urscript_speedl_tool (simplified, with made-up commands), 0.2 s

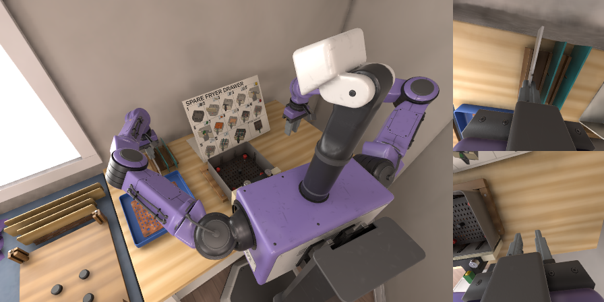R 276 624 720, 0 100 0, 84 0 54, 28. L -352 742 685, 0 100 0, 84 0 53, 2. Base. Camera 796, 0 72 69, 100 1 0

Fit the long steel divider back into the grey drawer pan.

right: speedl(in_tool([0.000, 0.000, 0.000, 0.00, 0.00, 0.00]), a=5)
right: rq_move(179)
left: speedl(in_tool([-0.054, 0.016, -0.159, 0.00, 0.00, 0.08]), a=5)
left: rq_move(255)
set_base([0.000, 0.000, 0.00])
